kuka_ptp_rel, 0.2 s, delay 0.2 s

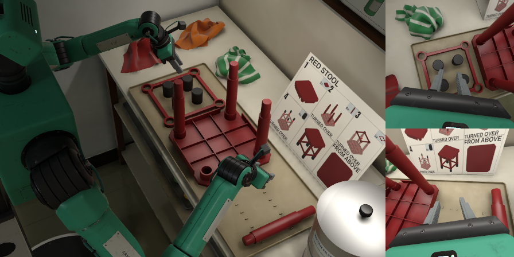R joints 18 26 -16 110 -150 69 9, 658 -236 117, 70 26 -66, 30 -95 -6, 49. L joints 33 41 -25 107 -130 88 7, 634 295 150, 41 -20 -89, -43 -90 0, 32. Torso joints 679. Base. Camera -1 -1039 1378, 32 61 -73, 89 -46 0

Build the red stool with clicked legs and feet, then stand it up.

R: PTP_REL {A1 3.45, A2 1.29, A3 0.14, A4 -5.64, A5 0.60, A6 4.91, A7 1.32}
R: GRIP(45.7)
